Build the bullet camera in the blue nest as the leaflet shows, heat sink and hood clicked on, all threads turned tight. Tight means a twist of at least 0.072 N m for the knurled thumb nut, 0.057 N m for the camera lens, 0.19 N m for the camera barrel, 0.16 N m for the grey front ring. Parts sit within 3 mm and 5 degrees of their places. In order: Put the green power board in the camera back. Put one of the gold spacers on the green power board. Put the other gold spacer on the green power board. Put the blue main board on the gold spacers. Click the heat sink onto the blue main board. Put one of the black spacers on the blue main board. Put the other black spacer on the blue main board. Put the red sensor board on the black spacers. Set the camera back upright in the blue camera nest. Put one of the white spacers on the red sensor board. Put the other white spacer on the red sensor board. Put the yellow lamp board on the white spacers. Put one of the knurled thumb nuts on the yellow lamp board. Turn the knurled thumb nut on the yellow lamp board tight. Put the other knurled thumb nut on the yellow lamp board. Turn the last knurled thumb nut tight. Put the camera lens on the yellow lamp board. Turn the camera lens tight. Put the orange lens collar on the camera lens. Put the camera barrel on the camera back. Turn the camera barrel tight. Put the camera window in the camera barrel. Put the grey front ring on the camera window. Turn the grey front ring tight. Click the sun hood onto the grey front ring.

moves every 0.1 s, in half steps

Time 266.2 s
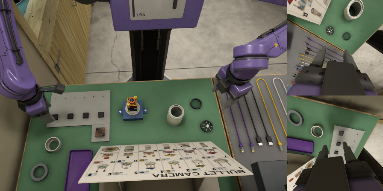C562 R413671321500600500459500591050e411560383 L562659328500600500458500591072e630602379

L401548491500468500500
L373560487500458500500e419502414
L357566487500454500500e405510409
L359566491498454500500
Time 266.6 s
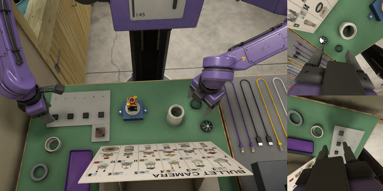C562 R413671321500600500459500591050e411559383 L543668326501600501439500579073e618601367

L379556492498462502500
L408544495498470502500
L444526497498482502500
hold
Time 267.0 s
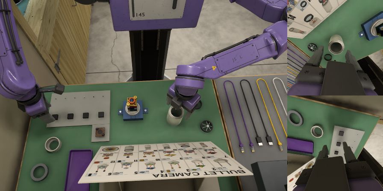C562 R413671321500600500459500591050e411559383 L529675325500600500427500568073e605602357

hold
hold
L500500500
hold
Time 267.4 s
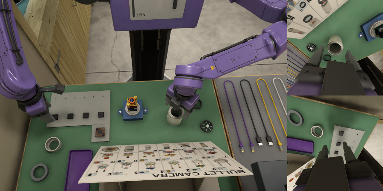C562 R413671321500600500459500591050e411560383 L528675325500600500427500568073e604602357

L500510500
L500528498e498520496
L500548500e496528494
L500558498e492534492
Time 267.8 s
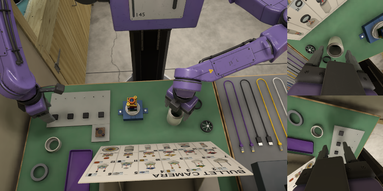C562 R413671321500600500459500591050e411560383 L528678325500600500427500568073e604605356

L500554500e494530494
L500540498e496522496
L498522500e498514498
L500510500500500500500
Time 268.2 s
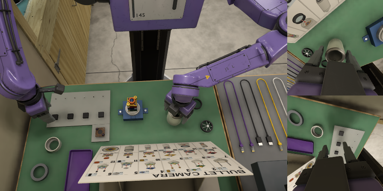C562 R413671321500600500459500591050e411560383 L528686324500600500427500568073e603609356

hold
hold
L500500500500500500481
hold
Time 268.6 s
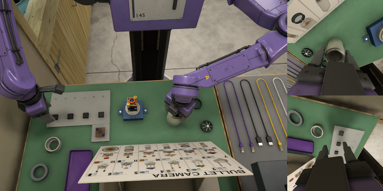C562 R413671321500600500459500591050e411560384 L528686325500600500426500568058e603609356

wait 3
L500500500500500500495
hold
hold
L500490500
L498480502500498500500
L492460502500490500500
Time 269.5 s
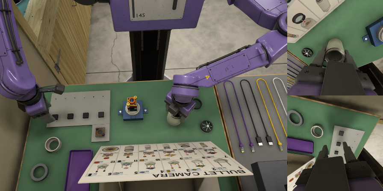C562 R413671321500600500459500591050e411560384 L528686325500600500426500568058e603608356

L480442505500476500500e490464499
L454426508500446500500e466446492
L427418514500414500500e441432487
L405412519500388500500e417414488
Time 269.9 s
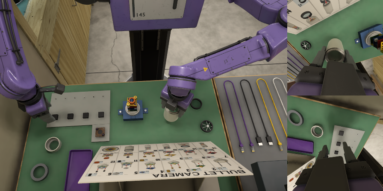C562 R413671321500600500459500591050e411560383 L524676325500600500416500554058e598601355

L393408524500374500500e402404495
L393408524500372500500e398402505
L397416523500378500500e401410515
L409438521500390502500e409428519
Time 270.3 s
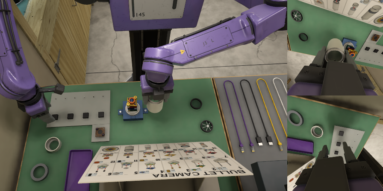C562 R413671321500600500459500591050e411559383 L507662329501600500401501489058e582585355

L417460516500400502500e415446518
L421482516500406502500e417460518
L425496514500410500500e417468518
L439506513498426500500e431480516
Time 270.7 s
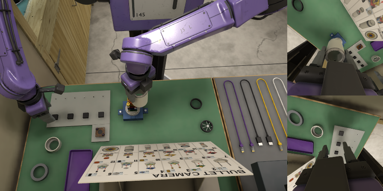C562 R413671321500600500459500591050e411560383 L492656332500600501426501432058e568577358

L456512508498446500500
L476512505
L492508502500486502500
hold
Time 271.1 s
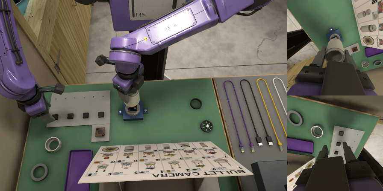C562 R413671321500600500459500591050e411560383 L486657333500600500444500417058e562576359

hold
L500498500
hold
L498504502
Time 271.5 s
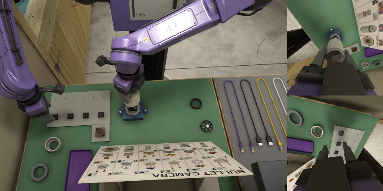C562 R413671321500600500459500591050e411560383 L486657333500600500445500416058e562576359

L498512504500502500500
L500520504
L500522504
L500524502
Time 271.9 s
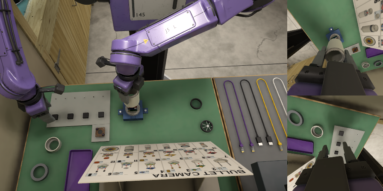C562 R413671321500600500459500591050e411560383 L486660333500600500444500417058e561577359

L500522500
L500526500
L500530500
L500536500e495520490
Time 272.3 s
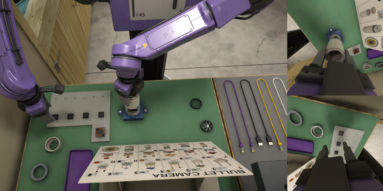C562 R413671321500600500459500591050e411560383 L486664333500600500444500417058e560578358

L500540500e495524488
L502542500
L502542500
L500538500
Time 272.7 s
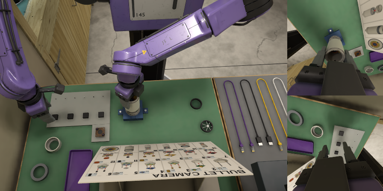C562 R413671321500600500459500591050e411560383 L486671333500600500444500417058e560582356

L500530502
L500522500
L500518502
L500514500
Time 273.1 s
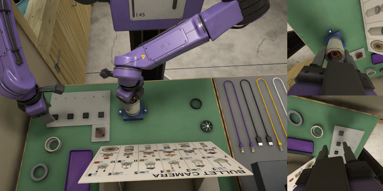C562 R413671321500600500459500591050e411560383 L486675333500600500444500417058e559584356

hold
L500502500
hold
hold
L500502500500548500500e511520489
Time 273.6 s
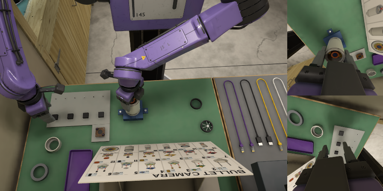C562 R413671321500600500459500591050e411560383 L486676334500600500444500417058e558584356

L500502500500596500500e521538481
L500502500500634500500e529554474
L500502500500648500500
L500502500500652500500e527560479
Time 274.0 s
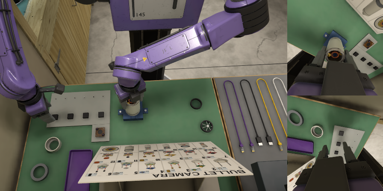C562 R413671321500600500459500591050e411559383 L486676334500600500412500453058e562590352

L500502500500654500500
L500502500500654500500e523562483
L500502500500656502500
L500502500500656502500e517562487
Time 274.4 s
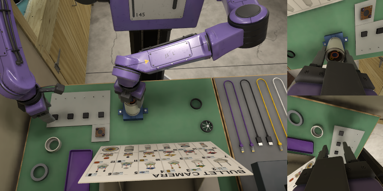C562 R413671321500600500459500591050e411559383 L486676334500600500411500546058e565599350

L500502500500654502500
L500502500500654500500e514558493
L500502500500654500500
L500502500500654500500e510558495
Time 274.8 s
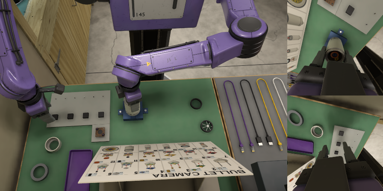C562 R413671321500600500459500591050e411559383 L486676334500600500477500597058e567608349

L500502500500654502500
L500502500500654502500e506556500
L500502500500654502500e506556502
L500502500500654500500
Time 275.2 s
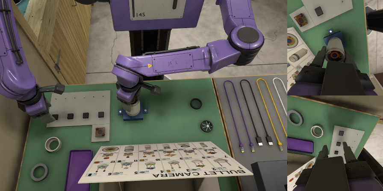C562 R413671321500600500459500591050e411560383 L486676334500600500559500581058e568616348

L500502500500654500500e498552504
L500502500500654500500e498552506
L500502500502652500500
L500502500502652500500e494548508
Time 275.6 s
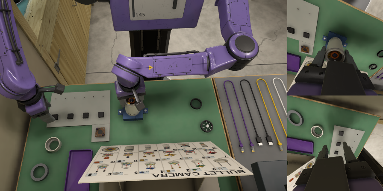C562 R413671321500600500459500591050e411560383 L486676334500600500600500509058e568624349

L500502500502654500500e495550510
L500502500500654500500
L500502500500654502500e493550512
L500502500500654500500e491548515
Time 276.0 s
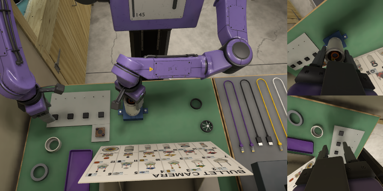C562 R413671321500600500459500591050e411560383 L486676333500600500572500431058e568631351

L500502500500654500500
L500502500500654500500e487546517
L500502500500646500500
L500502500500606500500
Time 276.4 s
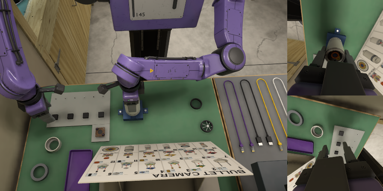C562 R413671321500600500459500591050e411559383 L486676333500600500496500400058e566639353

L500502500500560500500
hold
hold
hold
